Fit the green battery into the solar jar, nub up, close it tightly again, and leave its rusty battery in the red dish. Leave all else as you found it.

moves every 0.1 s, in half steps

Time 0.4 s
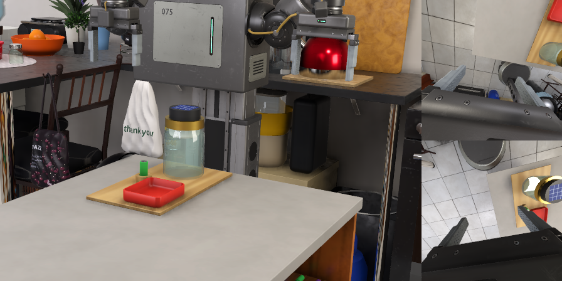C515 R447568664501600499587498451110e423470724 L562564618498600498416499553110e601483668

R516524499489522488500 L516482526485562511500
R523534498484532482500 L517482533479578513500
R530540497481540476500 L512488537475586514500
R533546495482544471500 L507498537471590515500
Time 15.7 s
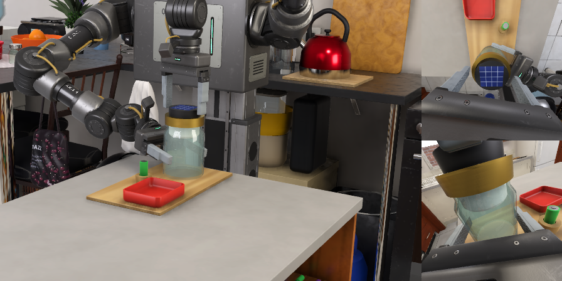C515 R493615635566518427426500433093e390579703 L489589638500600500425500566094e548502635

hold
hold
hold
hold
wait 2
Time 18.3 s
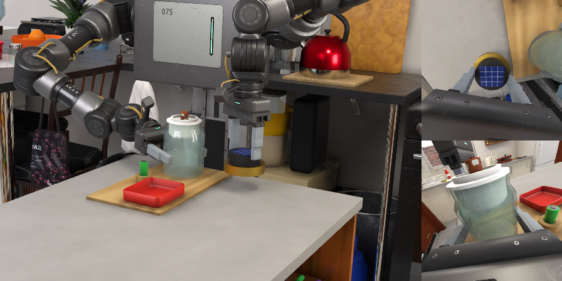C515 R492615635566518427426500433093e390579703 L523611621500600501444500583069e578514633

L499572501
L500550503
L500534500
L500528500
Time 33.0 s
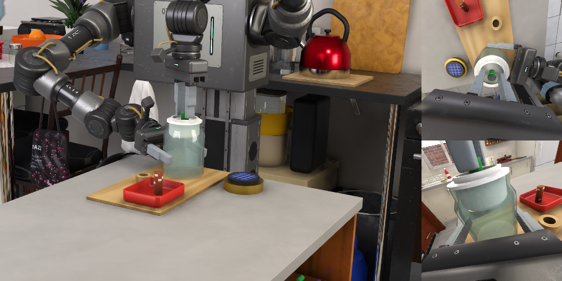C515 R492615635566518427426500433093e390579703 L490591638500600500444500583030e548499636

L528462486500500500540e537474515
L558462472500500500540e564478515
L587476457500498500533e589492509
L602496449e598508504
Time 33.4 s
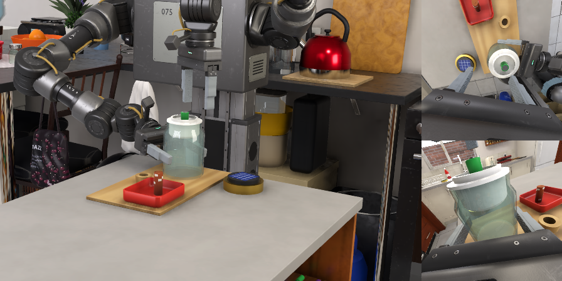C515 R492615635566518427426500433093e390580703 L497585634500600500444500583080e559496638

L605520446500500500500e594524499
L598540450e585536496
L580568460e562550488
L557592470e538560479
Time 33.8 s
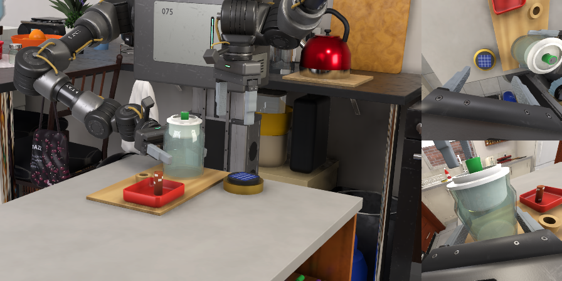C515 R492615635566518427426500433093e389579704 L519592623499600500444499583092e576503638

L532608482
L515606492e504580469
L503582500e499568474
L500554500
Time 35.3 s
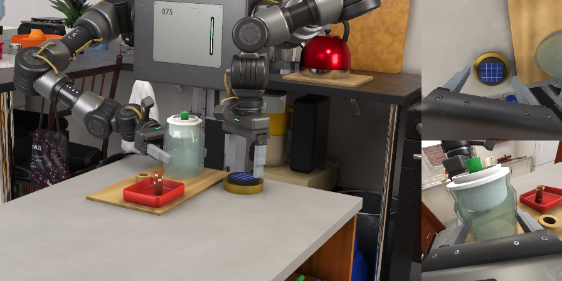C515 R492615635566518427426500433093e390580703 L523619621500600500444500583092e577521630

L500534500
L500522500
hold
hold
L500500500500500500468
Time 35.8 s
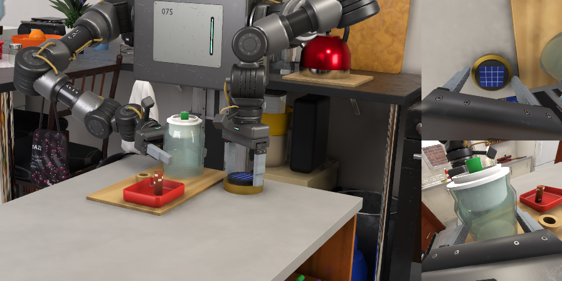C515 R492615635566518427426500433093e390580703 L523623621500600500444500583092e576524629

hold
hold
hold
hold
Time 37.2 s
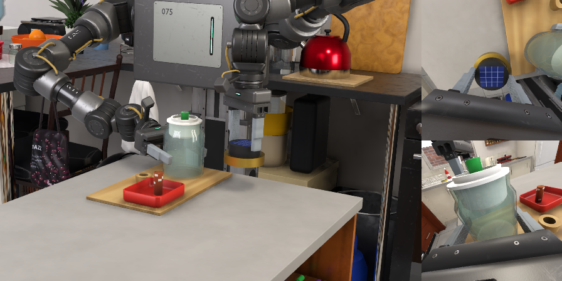C515 R492615635566518427426500433093e390580703 L523601621500600500444500583069e579514634

L499384501e504424534
L485386508e488414538
L467394517500498500500e469410541
L440416529500488500500e447422534
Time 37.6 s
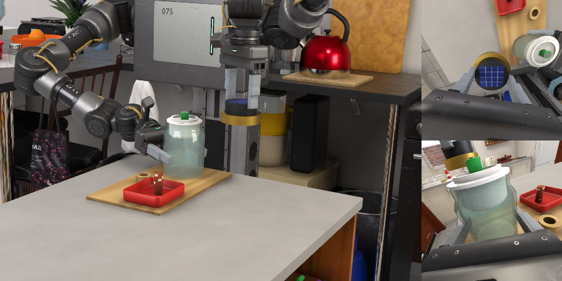C515 R493615635566518427426500433093e390579704 L519579623500600500443500582069e578498641

L419442541500480500500e430442520
L403468547500476500500e416464505
L400488550500476500500e412480498
L404502549501478501500e414492497
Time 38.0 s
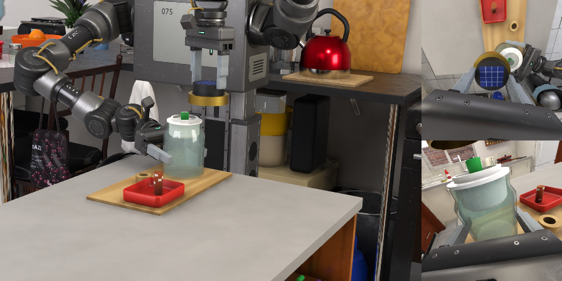C515 R493615635566518427426500433093e390580703 L502573631500600499432501573069e562489643

L413508543501480501500
L440516529501488501500
L472524514
L493520504
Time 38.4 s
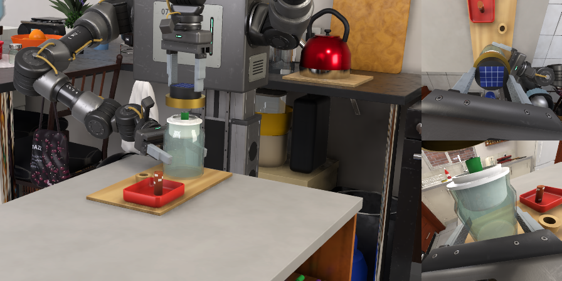C515 R492615635566518427426500433093e390580703 L490577638500600500425500566069e550490642

hold
hold
hold
L500498500500498500500
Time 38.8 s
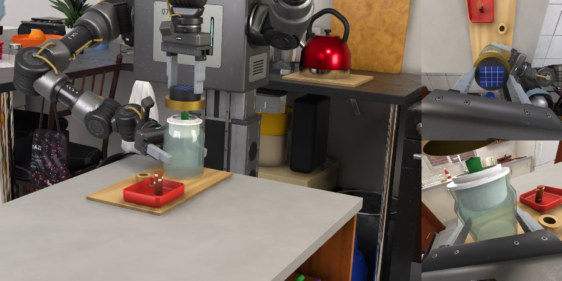C515 R492615635566518427426500433093e390580703 L490577638500600500425500566069e550491642

hold
L500500500500500500500
hold
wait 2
L501514501
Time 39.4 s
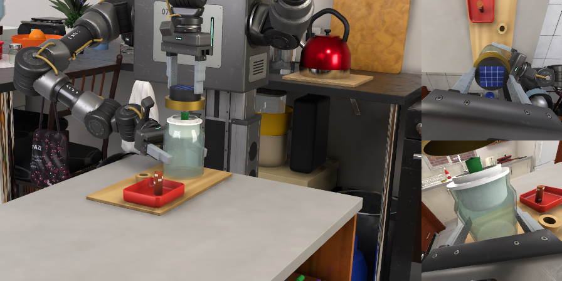C515 R492615635566518427426500433093e390580703 L490577638500600500425500566069e550491642

L501528501
L500534500
L500532500
L500528500
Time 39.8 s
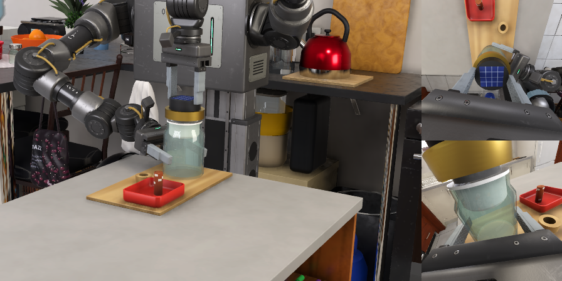C515 R492615635566518427426500433093e390580703 L490584638500600500425500566069e549494639

L501528501
L500524500
L500522500
hold
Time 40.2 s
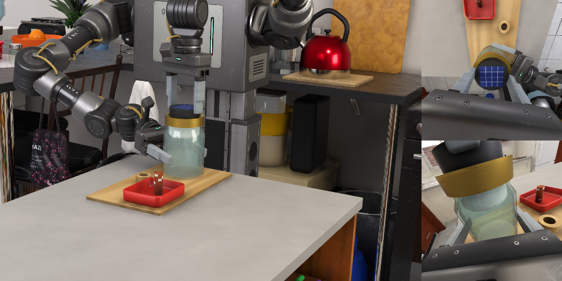C515 R492615635566518427426500433093e390580703 L490589638500600500425500566069e548498637

L500504500
hold
hold
L500502500500500500531
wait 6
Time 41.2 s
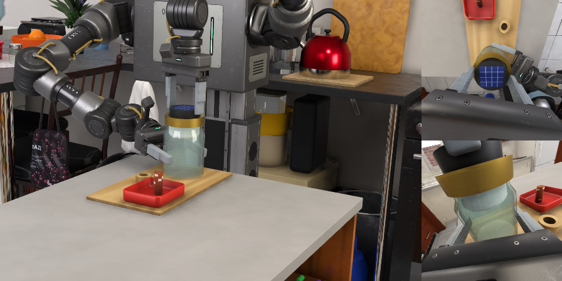C515 R492615635566518427426500433093e390580703 L490589638500600500425500566075e548498637

hold
hold
hold
L499506501e497498500
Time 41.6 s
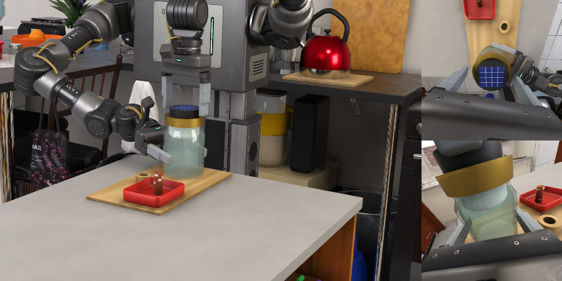C515 R492615635566518427426500433093e390580703 L490589638500600500425500566100e548498637

L499518501e495504497
L500530500
L499534499
L499526499
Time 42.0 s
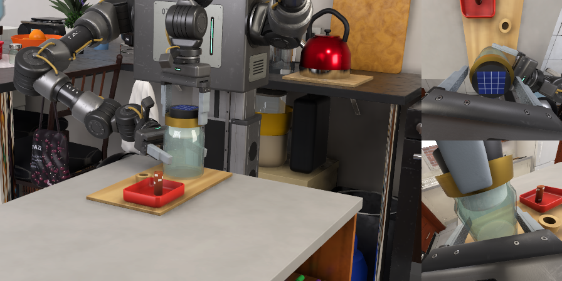C515 R492615635566518427426500433093e390580703 L489595638500600500425500566100e547500636

L500512500
hold
hold
L500500500500500500477
hold
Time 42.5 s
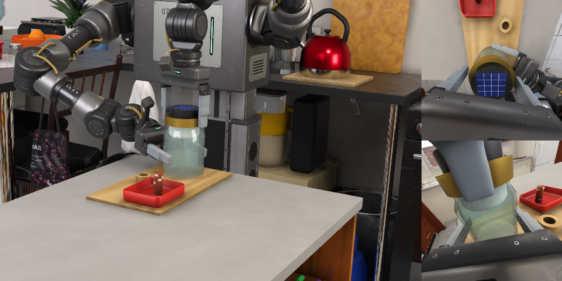C515 R492615635566518427426500433093e390580703 L490596638500600500425500566100e546502635

hold
hold
hold
hold
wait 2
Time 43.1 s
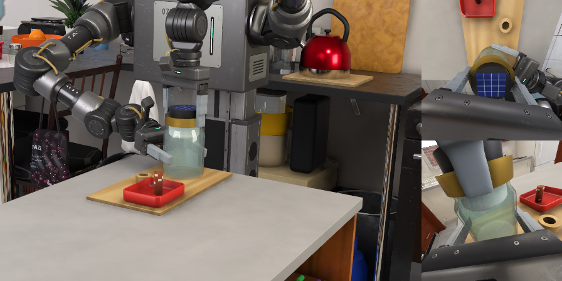C515 R492615635566518427426500433093e390580703 L490596638500600500425500566087e546502635

L500500500500546500500
L500500500500592500500e497490505
L500500500500618500500
L500500500500618500500
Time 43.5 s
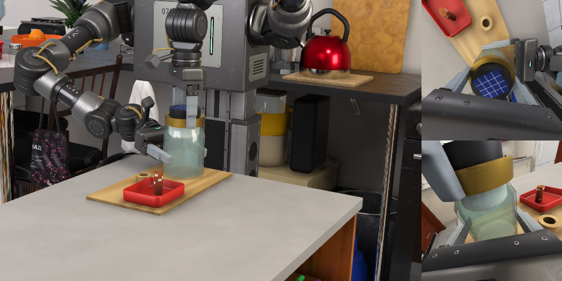C515 R492615635566518427426500433093e390580703 L489596638500600500466500594087e546500636

L500500500500618500500e495488507
L500500500500620500500
L500502500500620500500e494486508
L500502500500620500500
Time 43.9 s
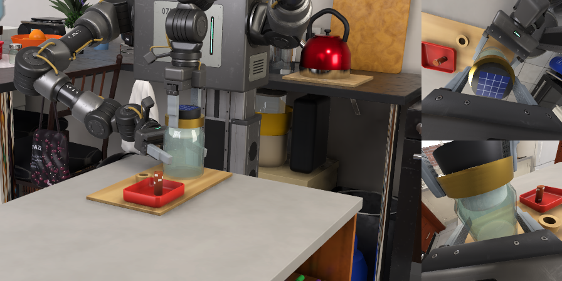C515 R492615635566518427426500433093e390579703 L489596638500600500556500583087e545498637

L500502500500620500500
L500502500500618500500e494488508
L500502500500620500500e497498503
L499502499500620500500
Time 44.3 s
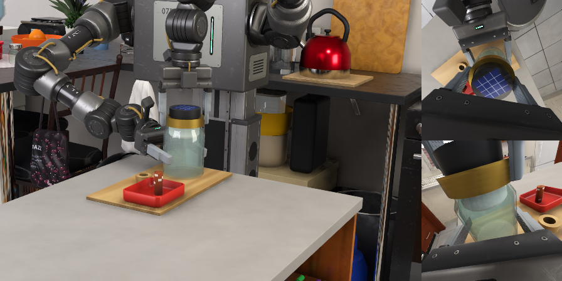C515 R492615635566517427426500433093e390580703 L490596638500600500599500515087e544496638

L499502499500620500500
L499502499500620500500
L499502499500620500500
L499502499500620500500e503510495
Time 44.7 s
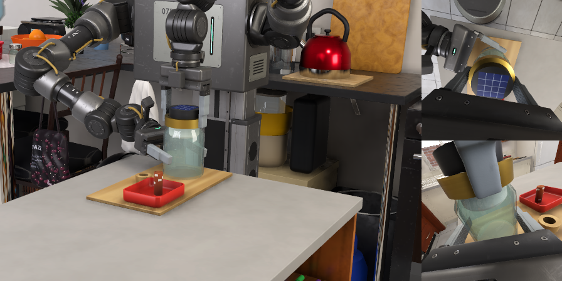C515 R492615635566517427426501433093e390580703 L490596638500600500578500437087e544496638

L499502499500620500500
L499502499500618500500
L499502499500620500500
L499502499500614500512
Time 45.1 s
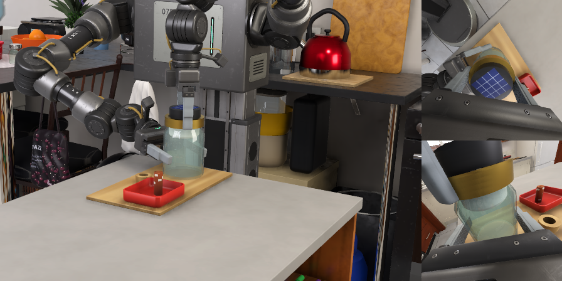C515 R492615635566517427426501433093e390580703 L490597638500600500507500400087e544497638

L499502499500574500500
L500502500500532500500
hold
L501498501500492500500
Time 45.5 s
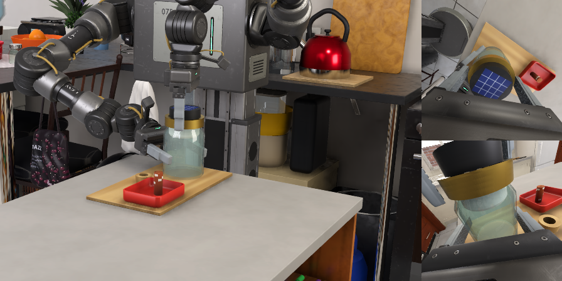C515 R492615635566518427426500433093e390580703 L489597638500600500484500401099e544496638

L500498500500456500500
L500500500500420500500e500504497
L500500500500398500500
L499500501500394500500
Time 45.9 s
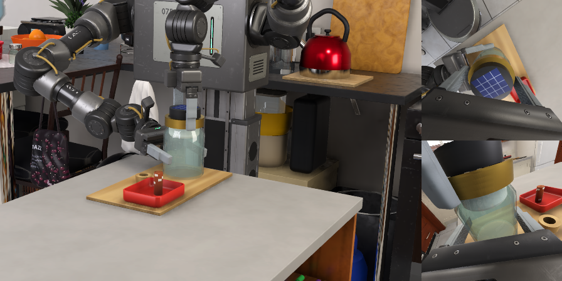C515 R492615635566517427426500433093e390580703 L490597638500600500529500404099e545497638

L499500501500394500500
L500500500500392500500e502508496
L500500500500392500500
L500498500499392499500
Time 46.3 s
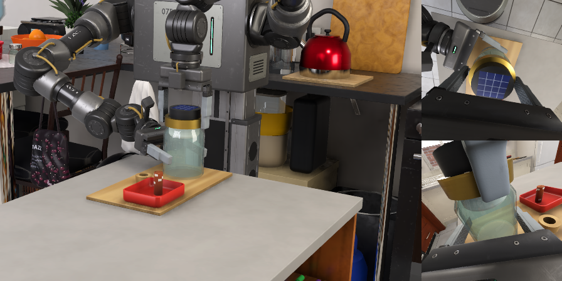C515 R492615635566517427426500433093e390580703 L489597638500600500586500450099e545499636

L500500500499392499500
L500500500500392500500e502508496
L501500501500392500500
L501498501500392500500
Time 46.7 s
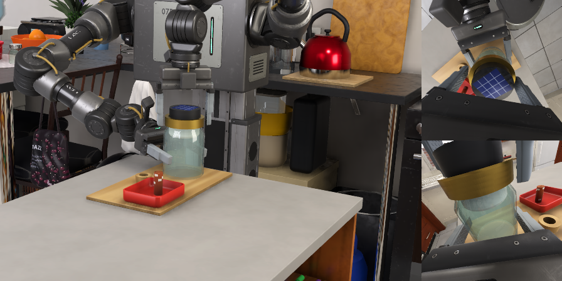C515 R492615635566518427426500433093e390580703 L489597638500600500595500531099e546501635

L500500500500394500500
L500500500500400500500e502506496
L500500500500434500500
hold
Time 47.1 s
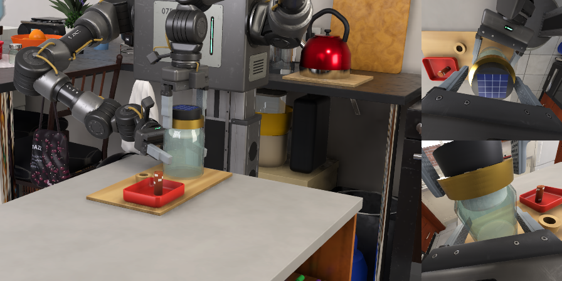C515 R492615635566517427426500433093e390579704 L490597638500600500564500577099e546503634

hold
L500500500500500500478
hold
hold
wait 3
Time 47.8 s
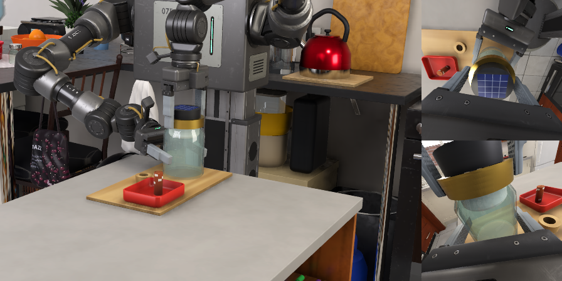C515 R492615635566518427426500433093e390579703 L490597638500600500563500578087e546503634

hold
hold
L500500500500508500500
L500500500500546500500
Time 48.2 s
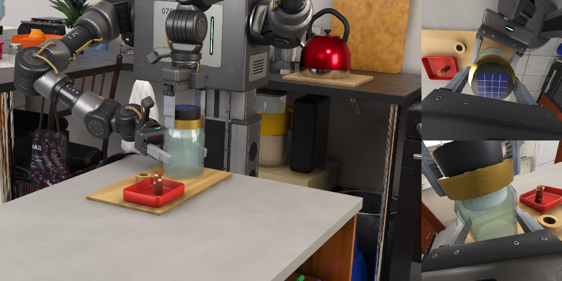C515 R492615635566518427426500433093e390579703 L490597638500600500564500577087e546503634

L500500500500590500500
L500500500500614500500e495488507
L500500500500620500500
L500500500500620500500
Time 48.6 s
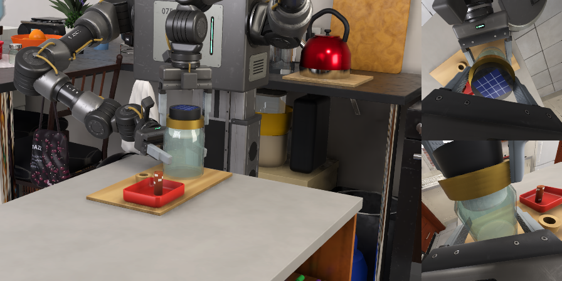C515 R492615635566517427426500433093e390580703 L490597638500600500599500517087e546501635

L500500500500618500500e495490507
L500500500500618500500
L500500500500620500500e495486510
L500502500500620500500
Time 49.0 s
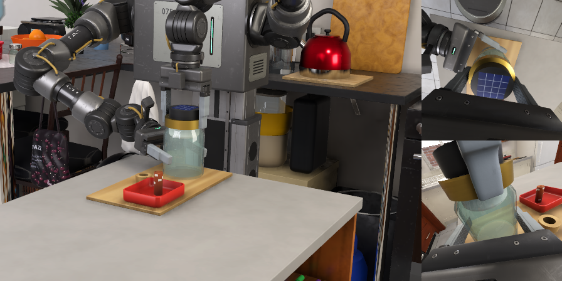C515 R492615635566518427426500433093e390580703 L490597638500600500579500439087e545499636

L500502500500620500500
L500502500500620500500e494488508
L500502500500622500500
L500502500500620500500e497500500
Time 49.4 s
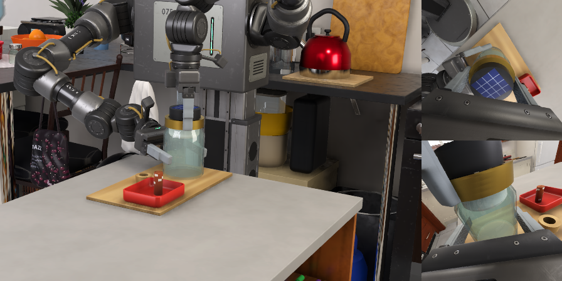C515 R492615635566517427426500433093e390580703 L490597638500600500507500400087e544497638

L500502500500620500500
L500502500500620500500
L500502500500622500500
L500502500500620500500
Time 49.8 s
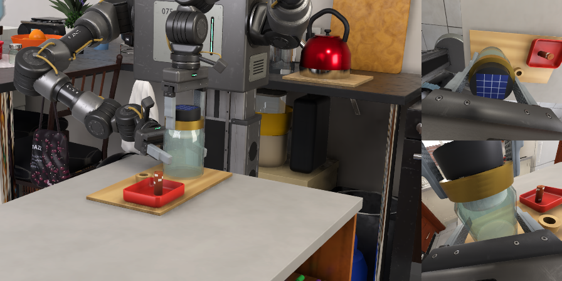C515 R492615635566517427426500433093e390580703 L490597638500600500432500427087e544497638

L500502500500618500500e503510495
L500502500500596500500
L500502500500572500500
L500500500500542500500
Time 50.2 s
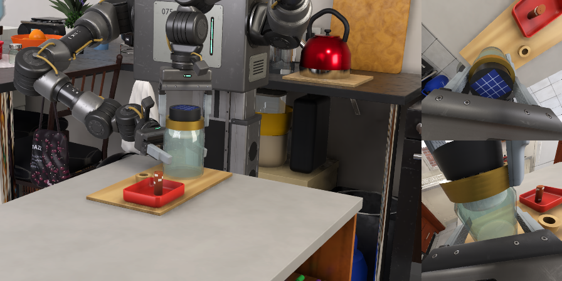C515 R492615635566518427426500433093e390580703 L490597638500600500401500486087e545498637

hold
hold
L500500500
hold
R501500501500494500517 L500500500500504500523
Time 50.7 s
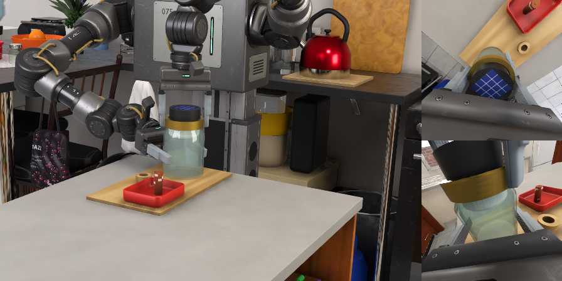C515 R492615635565518426425500434093e390580704 L490597638500600500400500492087e545498637

hold
hold
hold
hold
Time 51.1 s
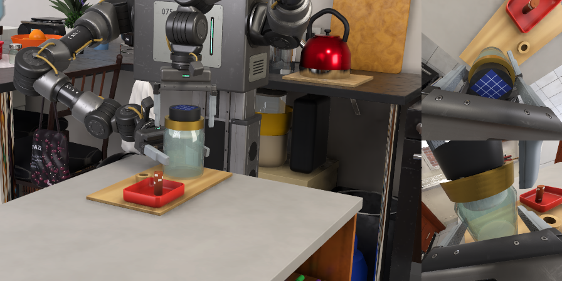C515 R493615635566518427426500433110e390580703 L490597638500600500400500493110e545498637

hold
R496498504 L500492500
R488498511 L500478500
R476496527 L500450500
